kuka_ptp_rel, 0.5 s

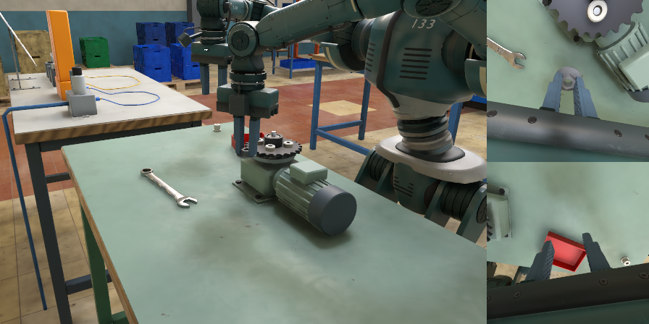R joints 112 60 -103 106 -78 93 -160, 439 -294 192, 1 0 -100, 42 -91 0, 44. L joints 114 3 -123 74 -56 69 91, 506 -6 137, 1 0 -100, -55 83 -1, 18. Torso joints 405. Base. Camera 885 651 405, -46 -81 -37, -87 49 1

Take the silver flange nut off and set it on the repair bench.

R: PTP_REL {A1 -0.10, A2 0.07, A3 -0.06, A4 0.08, A5 -0.10, A6 -0.14, A7 0.00}
L: PTP_REL {A1 -11.84, A2 -0.86, A3 -2.85, A4 -10.74, A5 -4.79, A6 -4.10, A7 -22.99}
L: GRIP(0.1)
SET_torso({t1 1.1})
